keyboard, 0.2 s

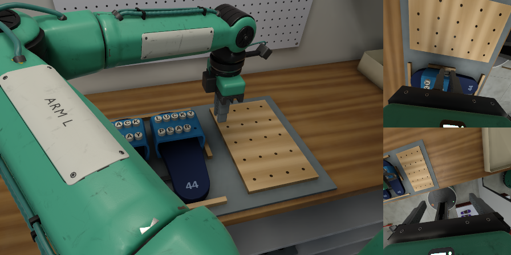R 420 165 484, 0 100 0, 99 0 15, 110. L 78 445 514, 0 100 0, 25 0 -97, 15. Camera 565, 2 69 72, 100 -3 0

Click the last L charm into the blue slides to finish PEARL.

L> a34 r6 s5 x15
